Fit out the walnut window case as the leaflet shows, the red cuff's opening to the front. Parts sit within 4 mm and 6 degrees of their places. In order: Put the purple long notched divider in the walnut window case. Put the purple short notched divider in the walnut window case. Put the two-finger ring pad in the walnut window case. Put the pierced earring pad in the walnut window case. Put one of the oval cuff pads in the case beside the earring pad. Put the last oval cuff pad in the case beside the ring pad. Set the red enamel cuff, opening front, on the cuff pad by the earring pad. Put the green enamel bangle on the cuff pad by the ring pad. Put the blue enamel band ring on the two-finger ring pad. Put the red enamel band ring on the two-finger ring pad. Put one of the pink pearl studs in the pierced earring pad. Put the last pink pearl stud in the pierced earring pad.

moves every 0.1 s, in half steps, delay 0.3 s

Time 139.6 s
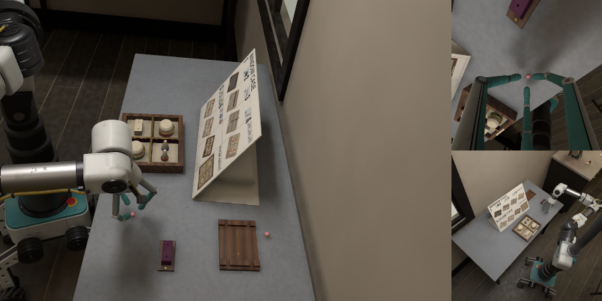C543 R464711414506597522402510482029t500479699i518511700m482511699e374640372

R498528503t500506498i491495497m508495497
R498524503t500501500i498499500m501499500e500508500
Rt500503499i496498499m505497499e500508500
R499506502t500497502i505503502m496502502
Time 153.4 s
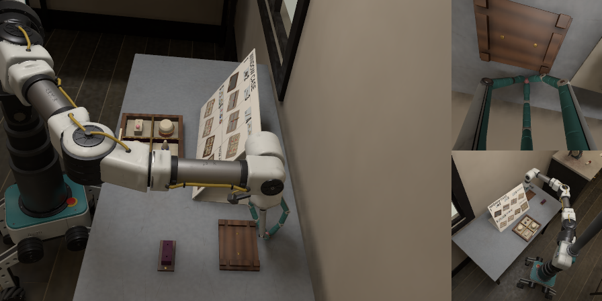C543 R554716406521598499526495596009t500488699i509505699m491505699e449639392

R434412495
R405430492
R379454495
R360476502502502504500
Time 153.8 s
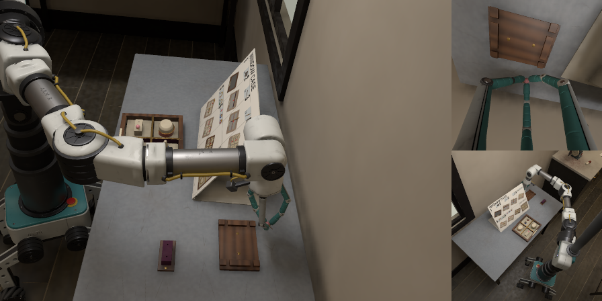C543 R549703406521598499526495596009t500488699i509505699m491505699e445636389

R356488518508504510500
R361494538515506514500t500504499m506496498e414490460
R368498559520510520500t500505498i493496497m507496497
R376498576525514524500i492495497m508495497
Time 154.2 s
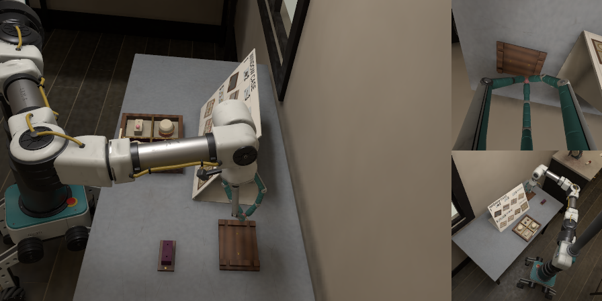C543 R529697406521598500527495596009t500488699i509505699m491505699e428632379

R384498589528516526500
R395498598532520528500
R402500603534520529500
R408500607535522530500e480502494
